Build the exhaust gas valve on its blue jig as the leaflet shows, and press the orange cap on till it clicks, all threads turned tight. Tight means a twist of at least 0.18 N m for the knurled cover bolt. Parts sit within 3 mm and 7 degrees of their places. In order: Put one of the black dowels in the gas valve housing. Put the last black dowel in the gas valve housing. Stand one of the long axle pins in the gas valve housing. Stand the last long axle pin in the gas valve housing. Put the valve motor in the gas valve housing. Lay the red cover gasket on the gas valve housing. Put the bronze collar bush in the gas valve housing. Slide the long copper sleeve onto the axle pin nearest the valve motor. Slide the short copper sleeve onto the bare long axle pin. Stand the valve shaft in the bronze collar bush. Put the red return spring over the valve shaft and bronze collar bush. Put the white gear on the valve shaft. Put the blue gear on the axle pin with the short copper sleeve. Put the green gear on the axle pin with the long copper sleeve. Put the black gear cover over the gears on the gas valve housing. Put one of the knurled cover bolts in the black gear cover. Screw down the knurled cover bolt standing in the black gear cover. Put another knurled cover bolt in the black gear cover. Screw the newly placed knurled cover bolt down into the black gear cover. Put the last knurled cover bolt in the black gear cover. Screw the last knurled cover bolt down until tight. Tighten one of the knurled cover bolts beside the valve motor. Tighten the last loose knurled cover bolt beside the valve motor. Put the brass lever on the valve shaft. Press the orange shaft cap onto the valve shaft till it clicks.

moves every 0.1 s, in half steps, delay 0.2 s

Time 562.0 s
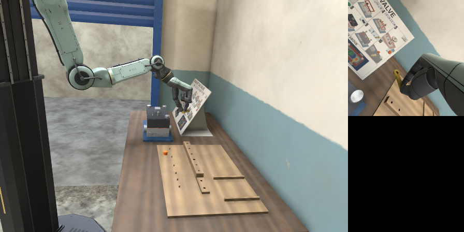C519 R517586535515597483597488522000t520545648i522566650m508554576r487552567e407546491

R416496540498548503500
R415496542498548503500
R415498542500548504500
R418504541500548504500
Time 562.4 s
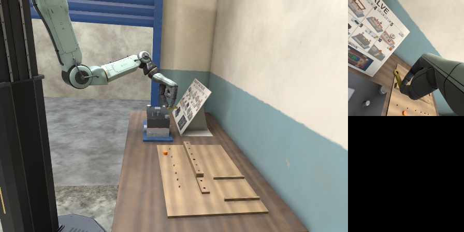C519 R499585544509597479598488486000t520545648i522566650m508554576r487552567e403546496

R421512539498546503500
R434520532497538505500
R460528519497522505500
R482528508500510504500
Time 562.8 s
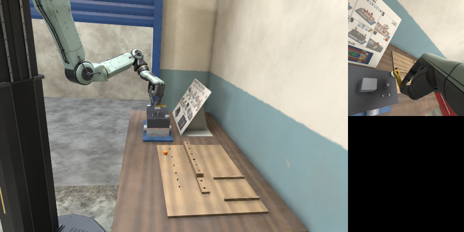C519 R480586552501598478587488452000t520545648i522566650m508554576r487552567e403544505

hold
R499502502
R499500502499500502500
hold
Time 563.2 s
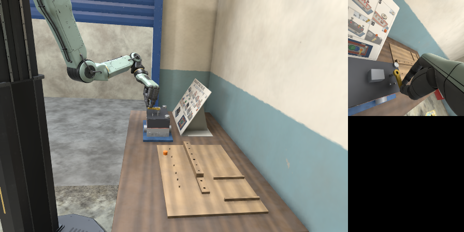C519 R475590555497597478581489443000t520545648i522566650m508554576r487552567e404543509

hold
R500502500501504498500
R500506500503506495500
R498508499504506493500
